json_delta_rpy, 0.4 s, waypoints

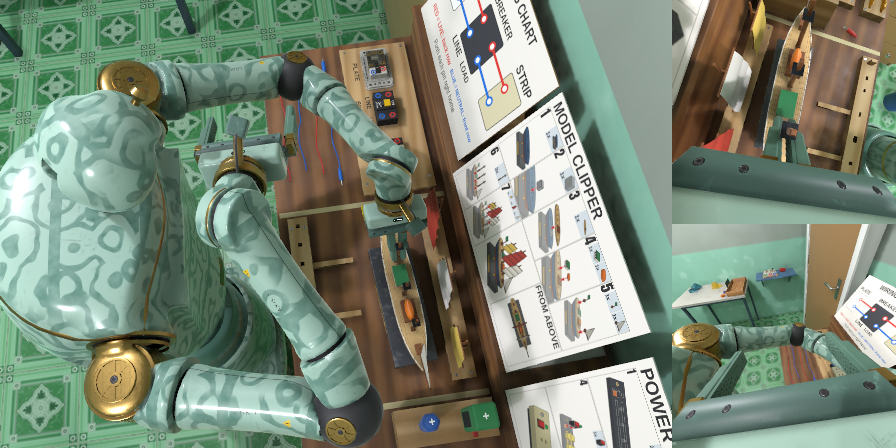R 289 96 492, 11 91 -40, 99 -7 12, 110. L 511 -26 142, 3 -47 -88, -100 -5 0, 7. Base. Camera 372 -375 1225, 2 37 -93, 99 -14 -3

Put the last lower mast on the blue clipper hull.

{"right": {"position": {"x": -0.2, "y": 0.3, "z": 0.0}}, "left": {"position": {"x": 0.5, "y": 0.0, "z": -2.5}, "grip": 0.00}, "base": {"forward": 0.1, "left": -0.2, "turn_left": 0.0}}
